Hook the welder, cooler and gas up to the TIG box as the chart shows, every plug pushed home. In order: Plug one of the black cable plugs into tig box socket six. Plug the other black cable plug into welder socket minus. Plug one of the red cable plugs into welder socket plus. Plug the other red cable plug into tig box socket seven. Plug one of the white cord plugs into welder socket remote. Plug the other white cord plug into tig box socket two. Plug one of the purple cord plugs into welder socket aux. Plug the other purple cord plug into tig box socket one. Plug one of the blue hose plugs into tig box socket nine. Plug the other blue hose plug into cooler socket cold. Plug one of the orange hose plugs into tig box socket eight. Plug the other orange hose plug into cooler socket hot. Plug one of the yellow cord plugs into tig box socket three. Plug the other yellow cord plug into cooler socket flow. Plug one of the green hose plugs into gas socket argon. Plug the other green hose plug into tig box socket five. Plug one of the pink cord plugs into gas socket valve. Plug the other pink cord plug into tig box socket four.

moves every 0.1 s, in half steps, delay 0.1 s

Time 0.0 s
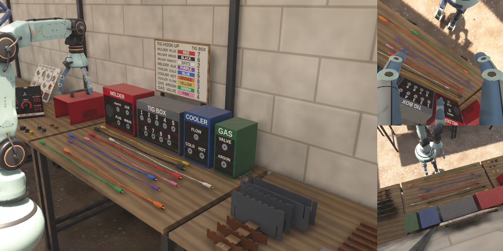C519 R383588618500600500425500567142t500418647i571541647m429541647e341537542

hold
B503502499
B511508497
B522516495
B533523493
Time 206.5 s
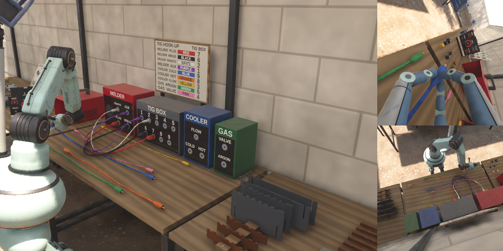C519 R309668718431542559540454579011t500484645i508504643m486509646e355562650

R545446412510516514500
R558446421511518512500t499517490i498498499
R568446431509516511500
R580448442505506513500
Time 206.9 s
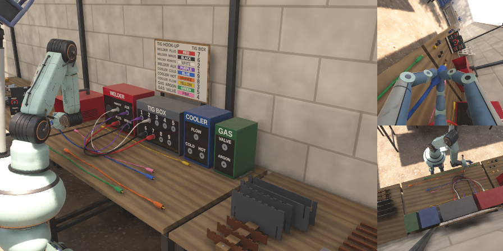C519 R320656699436530571554452569011t500484645i508504643m486509646e360553639

R588450452504500515500
R593452455505500513500
R596454455505502511500
R596458455504506508500
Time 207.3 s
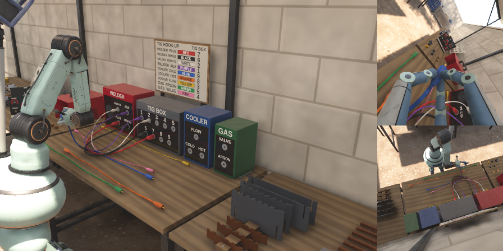C519 R339645688435521573560455566011t500484645i508504643m486509646e371547627

R596462455503510507500
R598464454501516506500
R598464454500520503500
R598468454502524501500t499517490i499498500
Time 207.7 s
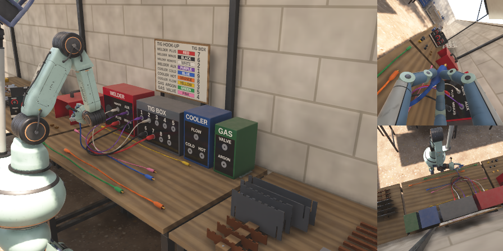C519 R361636678442517580568456558011t500484645i508504643m486509646e376543614

R600474456500526500500t499518490
R604480456498530499500t499518490
R604488456498536499500t499518490
R603496458497540500500t499517490i498498499
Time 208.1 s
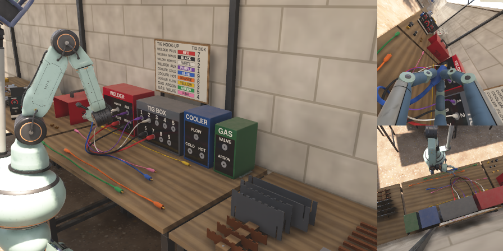C519 R383631668461517590579455542012t500484645i508504644m486509646e377539602

R606502460496542499500t499517490
R606512467496544499500t499517490
R606522472496546499500t499517490
R600532480493546500500t499517490
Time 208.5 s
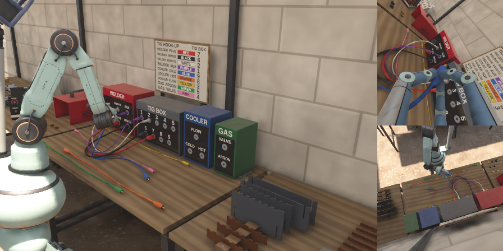C519 R407632659491518598588456516012t500484645i508504644m486509645e379539596

R594538488492546501500t499517490
R589546495492548501500t499517490
R584552503490548500500t499517490
R574558510487546501500t499517491
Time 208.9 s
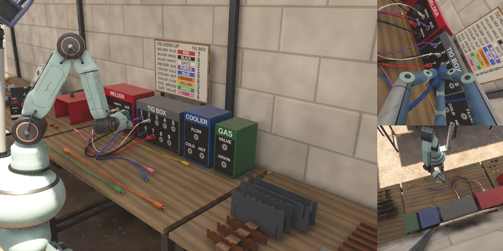C519 R428640657525523594589456487012t500484645i508504644m486509645e385542597

R563562515487546501500t499517491
R551562519488546499500t499517491
R544564521487546498500t499517491
R548572529486536502500t499517490
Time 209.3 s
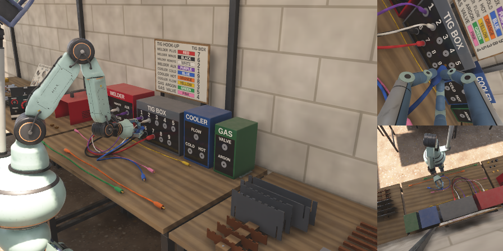C519 R441653660554530579580454462012t500484645i508504644m486509645e391548606

R557582538487526508500t499517490
R563584547485516511500t499517490
R564582555485508514500t499517491
R554566565488504514500t499517491
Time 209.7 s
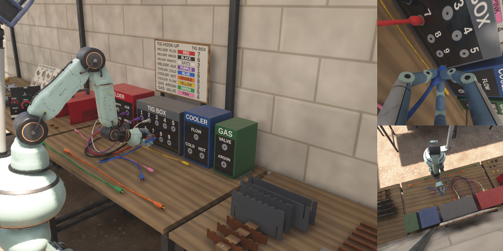C519 R454671668565541565576454454012t500484645i508504644m486509645e397559619

R544552573488500514500t499517491
R532530559493498510500t499517491
R525512537t499517491
R513502519t499517491
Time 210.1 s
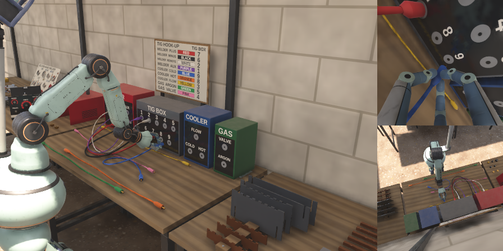C519 R463680681561549562579457456012t500484645i508504644m486509645e400567626

Rt499512494i501501500m511486491
Rt499512494
Rt499513494m512485490
Rt499514493
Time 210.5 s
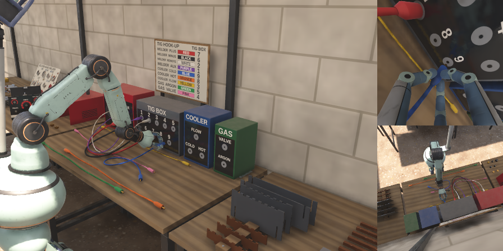C519 R464681682561549562579457456013t500484645i509505644m486509645e400568627

hold
hold
hold
hold
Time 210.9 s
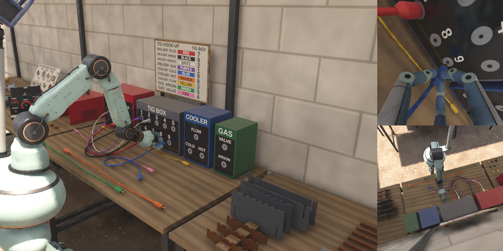C519 R464681682561549562579457456013t500484645i509505644m486509645e400568627

hold
hold
hold
hold
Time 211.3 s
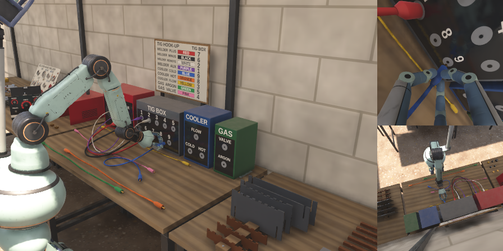C519 R464681682561549562579457456013t500484645i509505644m486509645e400568627

hold
hold
hold
hold
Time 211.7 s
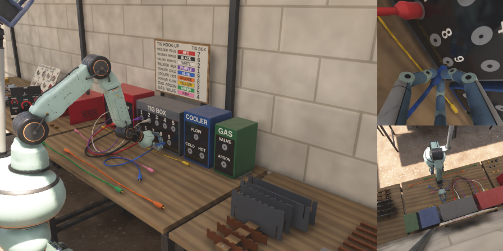C519 R464681682561549562579457456013t500484645i509505644m486509645e400568627

R507502505
R513504509500498500500
R515504510
R513504509500498500500
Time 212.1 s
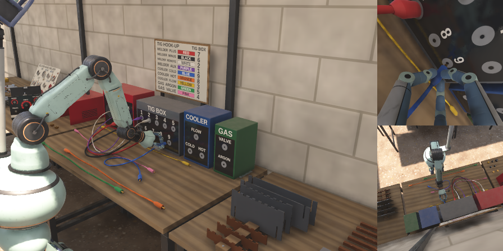C519 R466681684561549562579457457013t500484645i509505644m486509645e401569627

R510502507
R508502503
R508504503
R507504505499500502500
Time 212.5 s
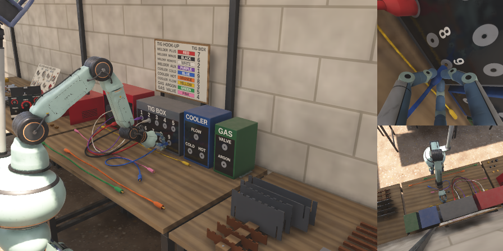C519 R468682685560549563580457458013t500484645i509505644m486509645e402570627

R505498506497500505500
R506494509494500505500
R511496512t499515492i498499500m514484489
R515498513t499517491i496497499m516483488
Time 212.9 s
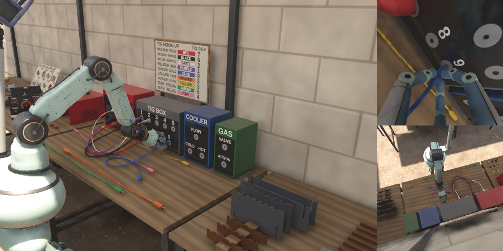C519 R469682686559553561581458459013t500484645i510505644m486509645e402569627

Rt499518490i495496498m518482486
Rt499517491
Rt499517491m517482487
R507502507t499517491
hold
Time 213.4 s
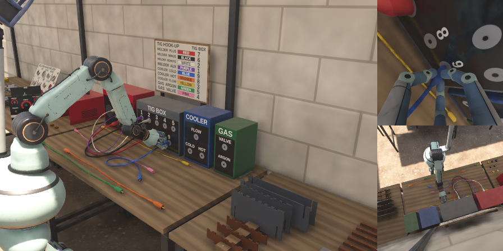C519 R470681686559553561581458459012t500484645i509504644m486509645e402569627

Rt499517491i496497498
hold
Rt499517491i497497499
Rt499517491
R510500510t499517491
R514498515t499517491
R517498517t499518491
R519500518t500515493i486493490m519489489
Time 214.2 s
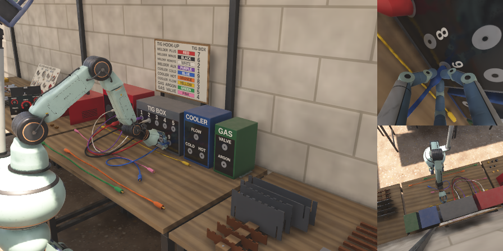C519 R470681687558554561581458459012t500484645i509504644m485508645e402570627

hold
R516502516
Ri493497496m517487489
Ri494497497m516488489
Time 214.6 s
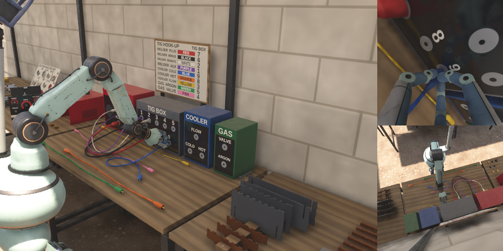C519 R471680688559553561581458459005t500486644i502501639m488510645e402570627

hold
hold
R503504502t500509495i497499499m514488491
R502502501t500502499i506503504m505493497
R500502500t500493502i516509507m495499501
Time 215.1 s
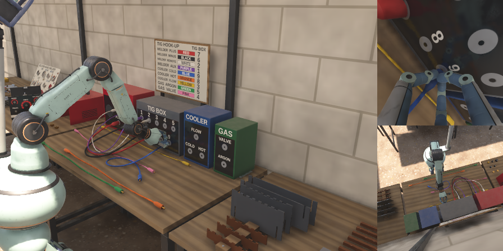C519 R471680689559553561581458459003t500487644i501501638m489510644e402570627

Rt500490503i519511508m491501502
R498506496507500493500t500489503m490502502
R493510493515502486500m490502502
R490510490516502484500t500498500m496501501
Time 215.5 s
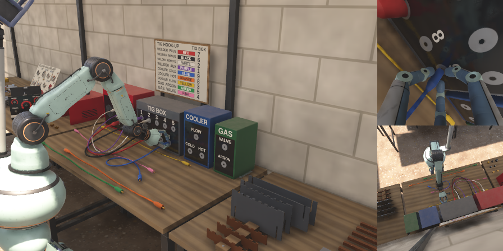C519 R471681688561549563579457457028t500477647i518510646m481511646e402570628

R490508490516502484500m499500500
R491508489517504483500t500501500m501500500
R493508490516504484500t500501500
R493506495510502490500m501500500
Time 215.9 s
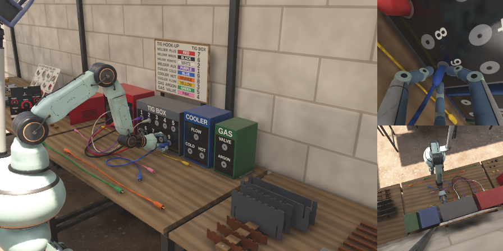C519 R469682686567533566573453450031t500476647i520511647m479512647e405577630

R498502499
hold
Rt500505500i496498500m504497500
hold
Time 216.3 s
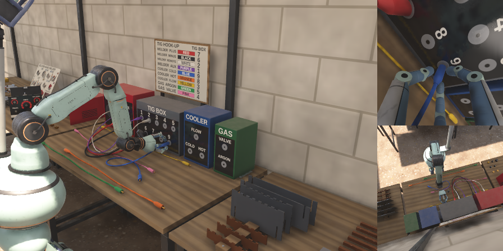C519 R469683686569529567571452448030t500477647i520511647m480512647e407580631

Rt500505500i496497500m505497500
Rt500505500i496497500m505498500
Rt500505500i496497500m505498500
Rt500500499i495498500m501500500
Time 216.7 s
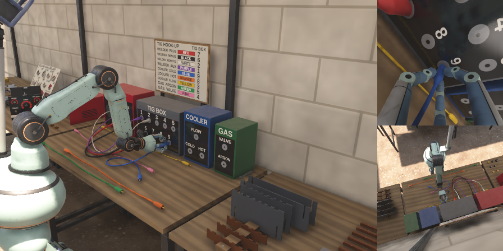C519 R469683686568529567571453448019t500483647i515508647m484509647e407580631

Rt500499499i495498500
Ri495497500
Rt500509497i492495496m511493495
Rt500522490i477487483m526485483
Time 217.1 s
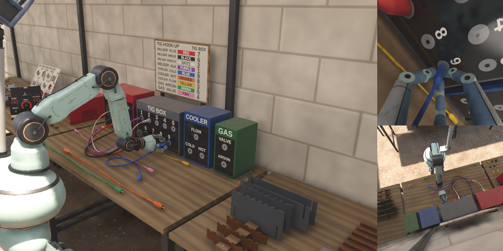C519 R469683686569529567571453448017t500482647i511506647m484509647e407580631

Rt500527484i470483474m533481474
Ri471484475m532481475
Rt500525485i472484476
hold
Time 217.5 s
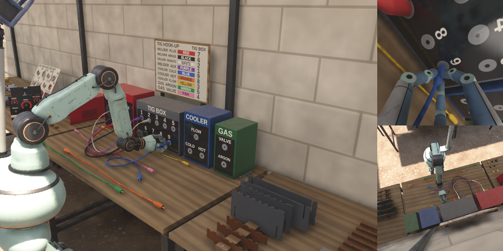C519 R469683686568529567571453448012t500485646i509506646m486509647e407580631

R500500500
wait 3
R500498500
R497494500
hold
hold
Rt500527482i469482472m534478470
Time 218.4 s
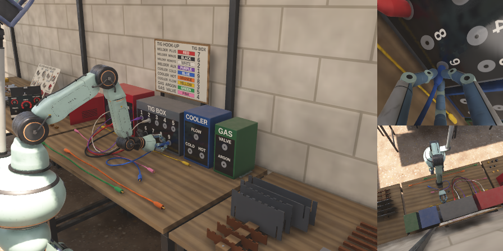C519 R469682686569529567571453448012t500486646i509506646m486509647e406580631

Rt500530479i466481467m537476465
Rt500533476i464479462m540475460
Ri464479463
R500498500
R503500502
R507500507
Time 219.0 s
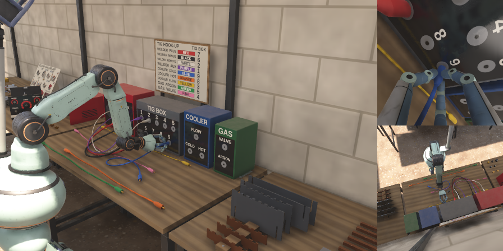C519 R469682686569529567571453448011t500486645i509506645m487509646e406580631

R512502514
R517502517
R521500519t500532477i465479463m540476461
R519500521
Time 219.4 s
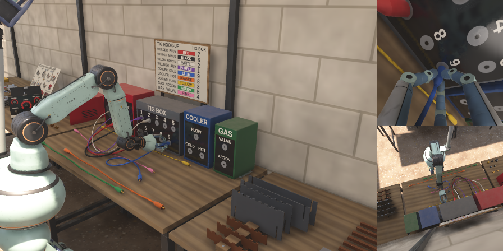C519 R469682686569529567571453448011t500486645i508506645m486509646e406580631

R518504520
R514506515
R516506516
R517504517
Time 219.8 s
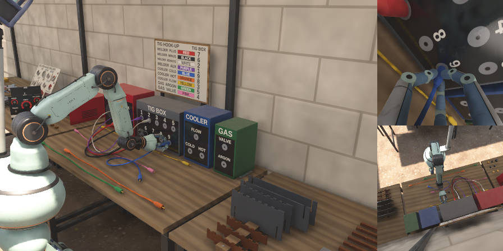C519 R470682687569529567571453448011t500486645i509506645m486509646e406581632

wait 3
R509502509
R502500501t500525484i471483475m533480474
R502500501t500509495i489493493m513492493
R502500501t500499500i501500500m499500500
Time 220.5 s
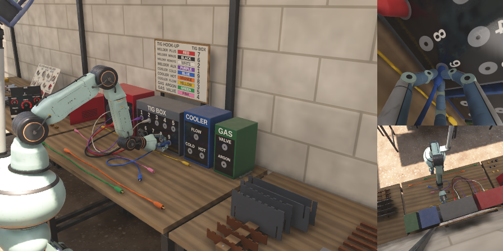C519 R470682687569529567571453448011t500486645i509506645m487509646e406580632

Rt500497500i502502500m498501500
Rt500496500i504503500m496502500
Rt500491500i511507500m493504500
Rt500491501i512506501m492504500
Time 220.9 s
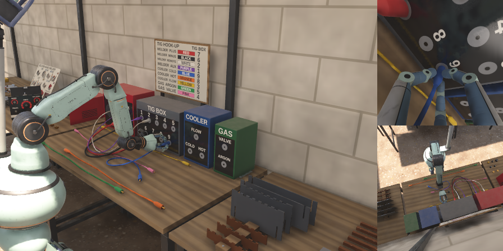C519 R470682687569529567571453448018t500482646i511507645m484511647e406580632

Rt500495501i508504501m495502500
Rm499500500
R498500499
R495498497t500497500i503502501m498500500
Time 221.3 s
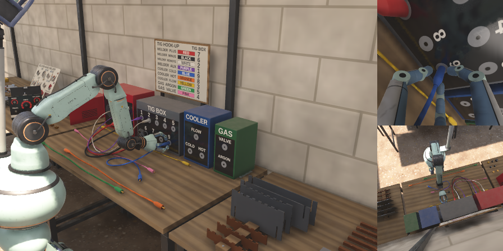C519 R470682687568529567571453448035t500475647i521513646m477514647e406580632

R483492483t500497500
R467482467
R455468446497504500500
R454462431494512505500
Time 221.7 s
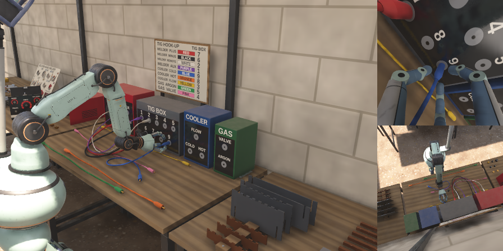C519 R466680683568529567571453448039t500472647i524514647m476514647e405577630

R484472440489524512500
R518486454486534517500
R535492464486540520500
R540494467487540522500
